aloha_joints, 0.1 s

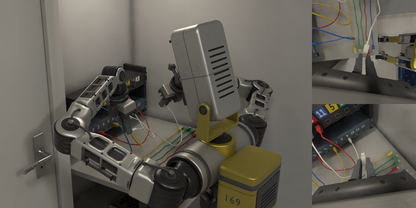R joints 100 72 -80 116 68 -85 57, 495 -345 177, 63 -16 -76, -24 -97 0, 13. L joints 107 15 -79 87 112 -93 -25, 408 -29 198, -4 -24 -97, -98 20 -1, 10. Torso joints 325. Base. Camera -525 983 832, 58 -73 -37, -78 -63 0
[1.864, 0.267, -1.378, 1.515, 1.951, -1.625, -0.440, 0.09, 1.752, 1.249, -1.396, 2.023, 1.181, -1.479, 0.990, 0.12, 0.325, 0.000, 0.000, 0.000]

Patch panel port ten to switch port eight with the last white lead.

[1.888, 0.219, -1.349, 1.451, 1.976, -1.670, -0.501, 0.00, 1.740, 1.231, -1.364, 1.971, 1.287, -1.371, 0.755, 0.00, 0.324, 0.000, 0.000, 0.000]
